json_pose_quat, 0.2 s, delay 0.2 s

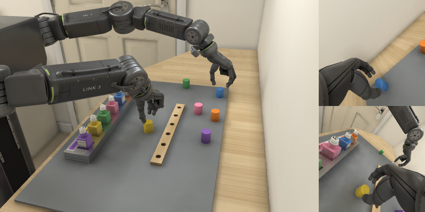R 554 -13 65, 0 0 -100, 18 98 0, 36, tips 13 15 104, 20 64 106, 5 64 105, -8 34 55, -18 33 50. L 745 257 65, 0 0 -100, -100 0 0, 36, tips 13 -15 104, 20 -64 106, 5 -63 105, -8 -33 55, -18 -33 50. Base. Camera 786 -661 499, -25 83 -51, 96 27 -3
{"right": {"position": [0.554, -0.013, 0.065], "rotation": [0.001, 0.088, 0.996, 0.000], "gripper": 0.036, "thumb": [0.013, 0.015, 0.104], "index": [0.020, 0.064, 0.106], "middle": [0.005, 0.064, 0.105], "ring": [-0.008, 0.034, 0.055], "little": [-0.018, 0.033, 0.050]}, "left": {"position": [0.745, 0.257, 0.065], "rotation": [0.001, 0.707, -0.708, -0.001], "gripper": 0.036, "thumb": [0.013, -0.015, 0.104], "index": [0.020, -0.064, 0.106], "middle": [0.005, -0.063, 0.105], "ring": [-0.008, -0.033, 0.055], "little": [-0.018, -0.033, 0.050]}, "base": [0.000, 0.000, 0.000]}

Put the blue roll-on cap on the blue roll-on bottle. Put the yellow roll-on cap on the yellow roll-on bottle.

{"right": {"position": [0.554, -0.013, 0.040], "gripper": 0.027, "thumb": [0.013, 0.020, 0.104], "index": [0.020, 0.058, 0.106], "middle": [0.005, 0.059, 0.105], "ring": [-0.008, 0.033, 0.055], "little": [-0.017, 0.033, 0.050]}, "left": {"position": [0.745, 0.257, 0.039], "gripper": 0.027, "thumb": [0.013, -0.020, 0.104], "index": [0.020, -0.058, 0.106], "middle": [0.005, -0.058, 0.105], "little": [-0.018, -0.033, 0.049]}}
